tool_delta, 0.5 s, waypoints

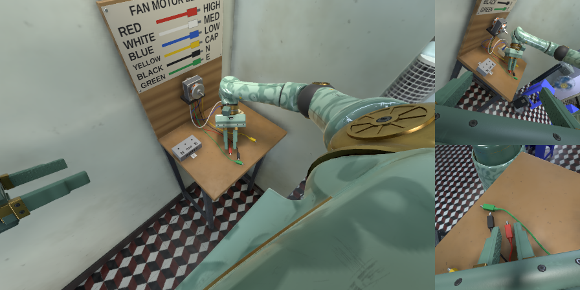R 50 528 393, 3 74 -67, -100 1 -3, 22. L -268 272 145, 57 38 73, 81 -38 -44, 110. Base. Camera 557, 0 80 60, 100 0 0

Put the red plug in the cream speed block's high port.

R493501508500500500500 L500500500 B500500500
